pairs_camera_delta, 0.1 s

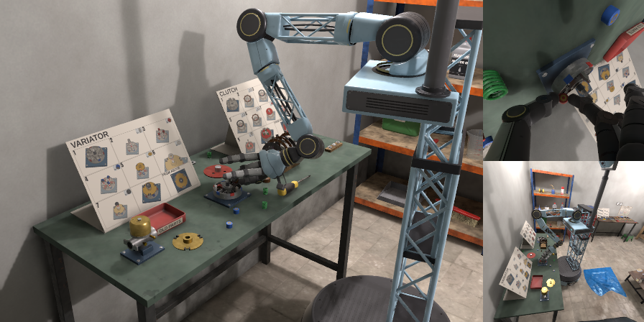R -6 64 1725, -86 40 33, -47 -34 -82, 15, tips 0 -20 176, 30 112 167, 0 18 178, -30 109 168. Camera 832, 0 -91 -42

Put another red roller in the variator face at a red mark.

position x=+0 y=+0 z=+0 grip=-3 thumb thumb_x=+0 thumb_y=+0 thumb_z=-1 index index_x=+0 index_y=-1 index_z=+1 middle middle_x=+0 middle_y=+0 middle_z=-1 ring ring_x=+0 ring_y=+1 ring_z=+0
